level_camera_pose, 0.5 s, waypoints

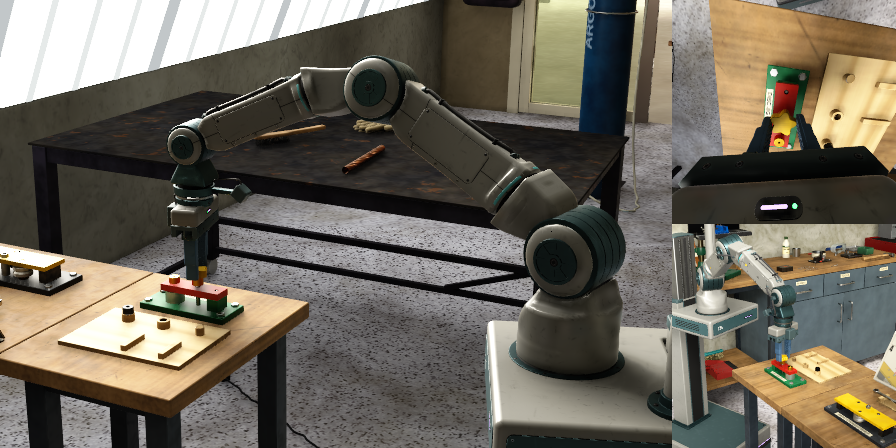R -232 655 1816, 0 100 0, -22 0 -97, 34. Camera 734, 0 30 95, 100 -1 0
R442664704500600500478500403034

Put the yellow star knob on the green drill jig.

R442664704500600500402500481022
